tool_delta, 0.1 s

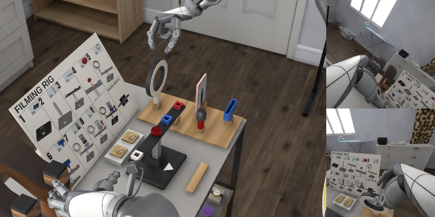R -8 835 1272, -26 81 -53, -90 0 44, 30, tips 15 28 134, 25 74 135, 7 74 135, -11 44 71. L -158 742 639, -15 43 89, 97 -12 22, 104, tips 9 10 133, 25 -112 135, 6 -113 135, -11 -113 131. Base. Camera 1072, 0 65 76, 100 0 0

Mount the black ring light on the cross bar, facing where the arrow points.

R500500514500500500499t500500500i501500500m500500500r500500500 L500500500500500500500t500500500m500500500 B500500500
